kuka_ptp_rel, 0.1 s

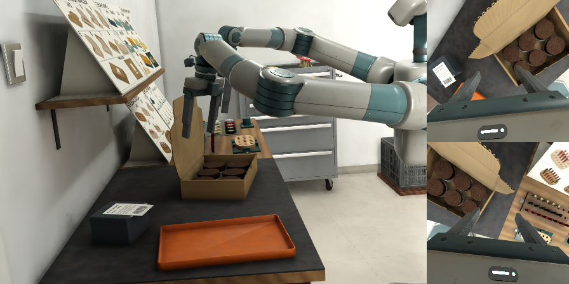R joints 116 27 -101 78 103 -89 23, 726 -174 241, 20 0 -98, 43 -90 9, 100. L joints 102 30 -78 82 89 -99 24, 720 182 225, 22 -3 -98, -46 -88 -7, 100. Torso joints 528. Base. Camera 332 1547 519, 24 -94 -23, -97 -23 -8

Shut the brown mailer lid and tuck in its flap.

R: PTP_REL {A1 -0.30, A2 -2.71, A3 0.43, A4 -5.34, A5 0.00, A6 -0.81, A7 -2.35}
L: PTP_REL {A1 0.93, A2 -2.70, A3 -0.18, A4 -5.94, A5 -0.59, A6 -0.45, A7 -3.04}
L: GRIP(101.5)
